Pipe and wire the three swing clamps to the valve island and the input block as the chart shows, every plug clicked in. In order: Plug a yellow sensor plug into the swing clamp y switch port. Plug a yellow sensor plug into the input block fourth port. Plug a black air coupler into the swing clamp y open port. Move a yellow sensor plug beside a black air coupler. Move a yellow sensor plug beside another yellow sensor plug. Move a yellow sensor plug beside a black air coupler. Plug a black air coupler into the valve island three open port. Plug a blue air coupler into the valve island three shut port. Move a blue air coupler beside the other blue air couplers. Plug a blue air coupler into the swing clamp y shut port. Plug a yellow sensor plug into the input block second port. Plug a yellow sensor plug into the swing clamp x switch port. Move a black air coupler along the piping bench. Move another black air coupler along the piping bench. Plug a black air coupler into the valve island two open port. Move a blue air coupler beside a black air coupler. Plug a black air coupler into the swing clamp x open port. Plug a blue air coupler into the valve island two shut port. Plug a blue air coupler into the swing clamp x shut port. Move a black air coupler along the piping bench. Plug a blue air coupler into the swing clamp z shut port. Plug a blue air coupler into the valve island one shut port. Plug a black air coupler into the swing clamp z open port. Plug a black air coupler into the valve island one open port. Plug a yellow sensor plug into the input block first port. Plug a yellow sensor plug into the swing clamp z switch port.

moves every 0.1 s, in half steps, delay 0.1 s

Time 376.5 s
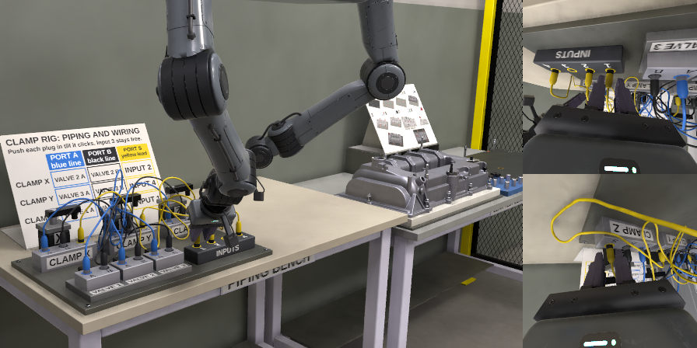C513 R461614647430570514482501402021e574527633 L466616587469570564409497459020e474522485

R518452498500514500500 L509438482
R511452501500522500500 L503426489
R506450505500528500500 L501420491498500501500
R502448506503532501500 L498420492496500499500
R502448506503536501500 L490432488490498495500
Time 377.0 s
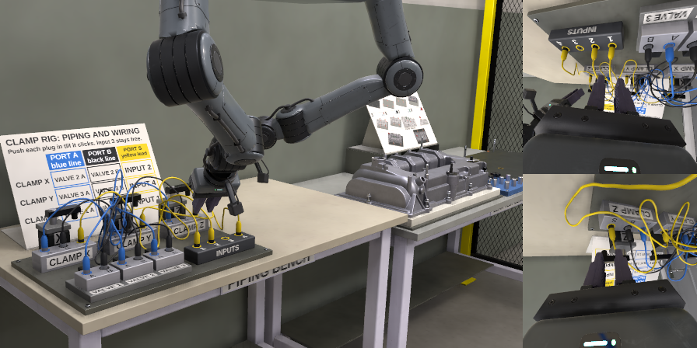C513 R465600647434570527463501407021e583524629 L467596583469571563409497459020e472515474

R503450503500536500500 L483450478485498492500
R513454500499530496500 L476470470479498488500
R525460494496524493500 L470482463472496486500
R545470482492514488500 L471488461470496484500
R562480470490504482500e536486495 L473488460470498484500
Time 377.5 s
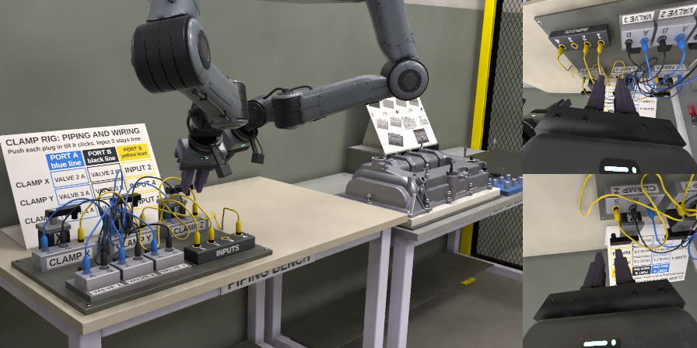C513 R470587647446573542439501421021e584526618 L461586575476585547410499457020e468510468

R578488461486496477500e550476507 L470488459470498484500
R589492455484490476500 L471488461472496484500
R594494453483488474500 L477490465475498487500
R596494453481486472500 L483492472481498491500
R594494453481486472500 L489496487490498495500e523500499
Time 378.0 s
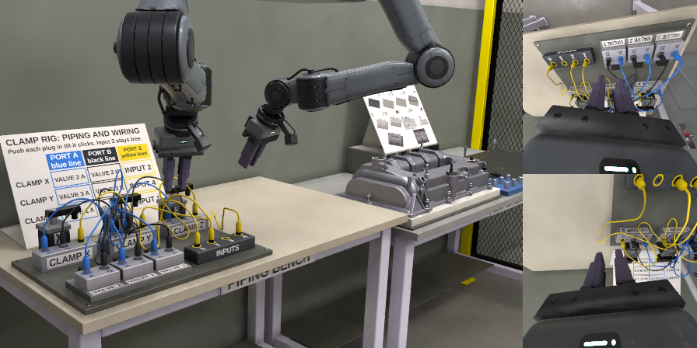C513 R493584635463589527445502416021e598519619 L454582565488597523410499456020e463508465

R592494454483488474500 L497500497e513500500
R578494461485490478500 L497500499e502502499
R560496471488492483500 Le500502500
R534498483493496492500
R509500495497498497500
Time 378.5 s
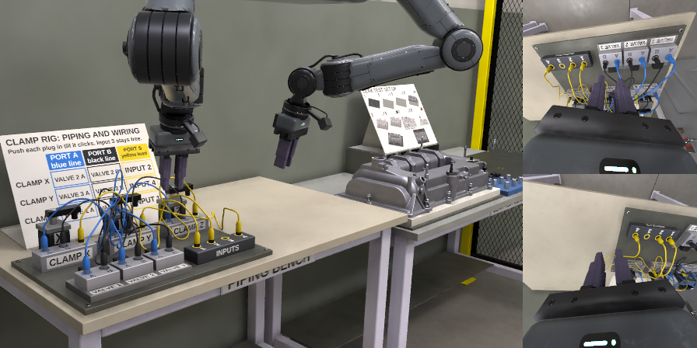C513 R514582625480597511454501411021e613508614 L453582563490597520411500455020e466508465

hold
R499500503
hold
hold
hold
hold
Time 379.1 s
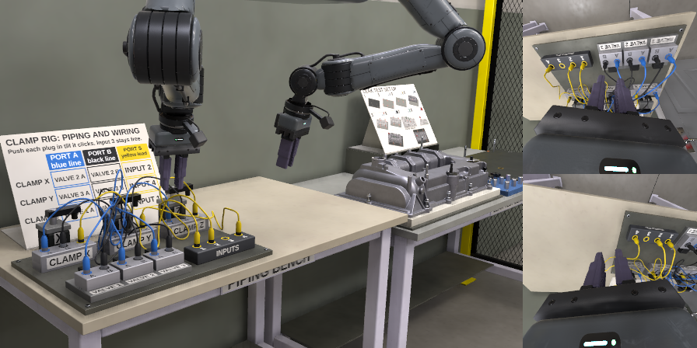C513 R515582624480597510454500411021e613508611 L453582564490597520411500455020e466508465

R499500498
R497500499
hold
hold
hold
hold
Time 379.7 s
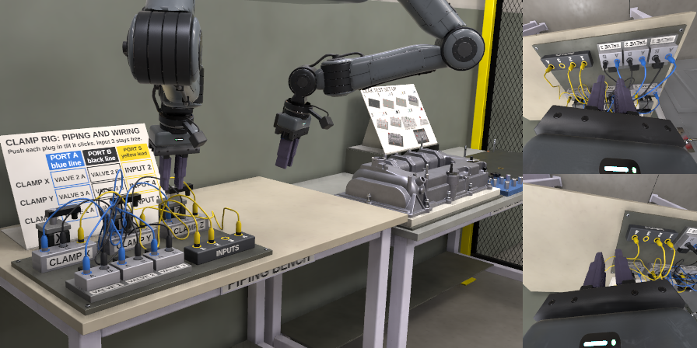C513 R514582624480597510454500411021e613508612 L453582564490597520411500455020e466508465

hold
hold
hold
hold
hold
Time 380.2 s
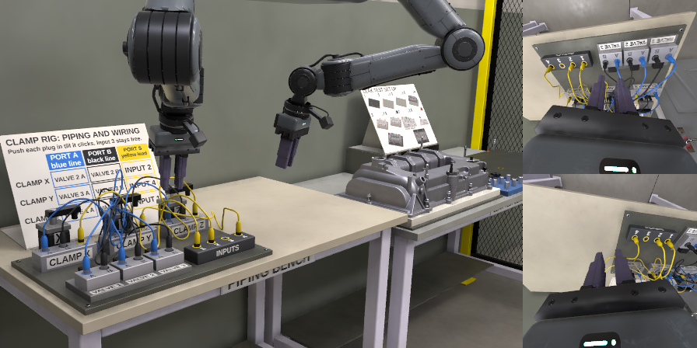C513 R514582624480597510454500411021e613508612 L453582564490597520411500455020e466508465

done
